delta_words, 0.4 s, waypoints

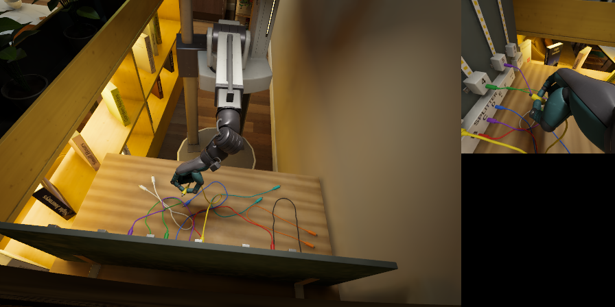R -83 701 335, -8 84 -54, -98 5 21, 0, tips 18 37 104, 19 58 104, 7 33 70, -8 29 64, -17 31 56. Base. Camera 899, 8 81 58, 100 -9 0

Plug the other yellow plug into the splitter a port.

R right 91 down 84 near 39 tipaway 1 ccw 5 tipright 4t503516489i504484489m500500500r500500499l501500500 B500500500
